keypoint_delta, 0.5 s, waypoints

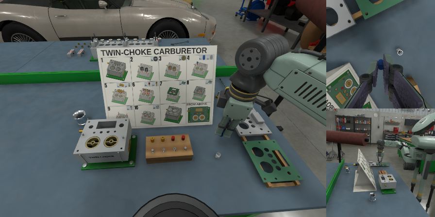R 194 367 274, 0 100 0, -36 0 -93, 9. Base. Head 13 45. Camera 1318, 0 70 71, 100 0 0

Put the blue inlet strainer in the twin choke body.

R306458503498500495501500504 B500500500
